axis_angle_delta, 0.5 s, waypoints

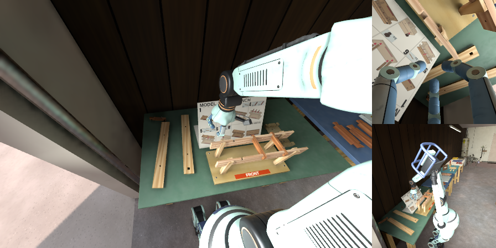R 351 -6 249, 6 -3 -100, -32 95 -5, 31, tips 0 -24 147, 20 11 146, -20 12 147. Base. Head -10 52. Camera 47 197 710, 61 -11 -79, -17 -99 0

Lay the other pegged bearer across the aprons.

position: 12.1 15.0 -1.3; rotation: -0.07 -0.08 0.99 23.4; gripper: 3.1; thumb: 0.0 0.0 -0.1; index: 0.1 0.0 0.0; middle: 0.1 -0.1 0.0
base: 0.0 0.0 0.0
